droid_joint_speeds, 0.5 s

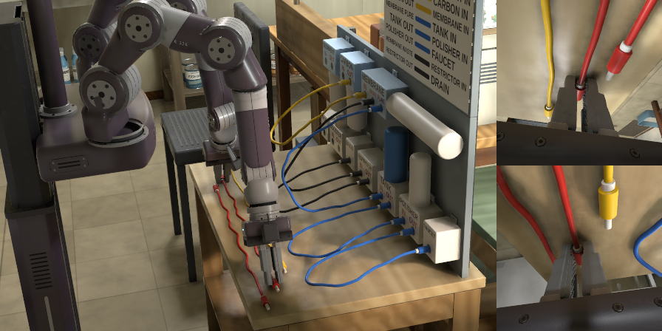R joints 23 35 59 83 -107 23 173, 329 -397 17, -1 -41 -91, 100 -1 0, 12. L joints -29 29 70 72 -47 29 164, 327 131 17, 0 40 -92, -100 -1 0, 12. Torso joints 762. Base. Camera 9 -1786 903, 18 90 -40, 97 -23 -6

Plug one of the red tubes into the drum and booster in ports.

[-0.21, -0.72, -0.11, 0.59, 0.59, -0.08, -0.68, 1.00, 0.17, -0.76, -0.13, 0.67, 0.00, 0.03, -0.45, 1.00, 0.008, 0.000, 0.000, 0.000]
